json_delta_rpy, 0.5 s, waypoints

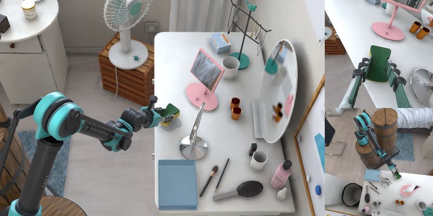R 167 704 64, -2 77 -64, 100 3 0, 39. Camera 866 -72 1541, -40 43 -81, 72 70 2

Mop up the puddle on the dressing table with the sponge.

{"arm": {"position": {"x": 0.0, "y": 0.6, "z": -16.6}, "rotation": {"roll": -0.1, "pitch": 0.0, "yaw": -0.1}, "grip": 0.33}}
